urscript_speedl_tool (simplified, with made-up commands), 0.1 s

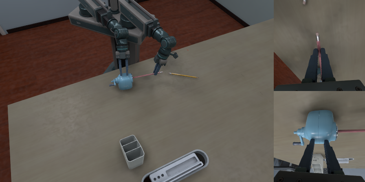R -76 850 744, 5 82 -57, 100 -1 7, 26. L 123 887 786, -22 97 -6, 24 0 -97, 8. Camera 958, 0 81 58, 100 0 0

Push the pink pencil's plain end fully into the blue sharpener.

right: speedl(in_tool([0.000, -0.001, 0.000, 0.00, 0.00, 0.00]), a=5)
right: rq_move(172)
left: speedl(in_tool([-0.015, 0.000, 0.003, 0.00, 0.00, 0.00]), a=5)
left: rq_move(255)
